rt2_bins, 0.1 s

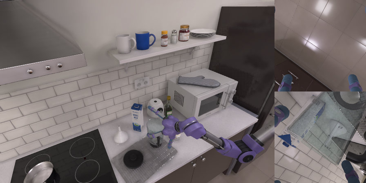R 740 -382 1099, 52 -61 -60, 76 65 0, 148, tips 0 -84 179, 144 0 159, 0 84 179, -146 0 158. L 468 408 1262, 43 5 -90, 13 -99 1, 195, tips 0 110 179, 110 0 179, 0 -110 179, -110 0 179. Camera 849 305 1816, 1 -85 -53, -100 3 -7

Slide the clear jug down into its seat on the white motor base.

0 129 126 125 128 128 128 62 128 128 128 128 128 128 128 128 128 128 128 128 128 128 128 128 128 128 0 128 128 128 128 128 128 128 128 128 128 128 128
